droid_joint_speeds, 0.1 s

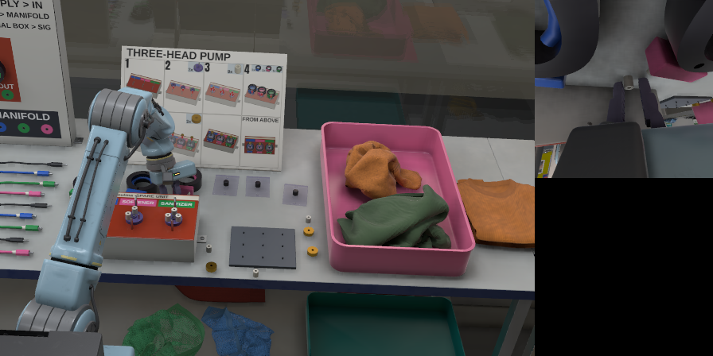R joints 13 48 7 85 -44 81 -50, 576 -135 20, -35 -20 -91, 50 -86 0, 19. Torso joints 471. Camera -809 -322 1177, 79 -3 -61, 1 -100 5

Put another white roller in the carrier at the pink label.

[0.00, 0.00, 0.00, 0.00, 0.00, 0.00, 0.00, 1.00, 0.000]
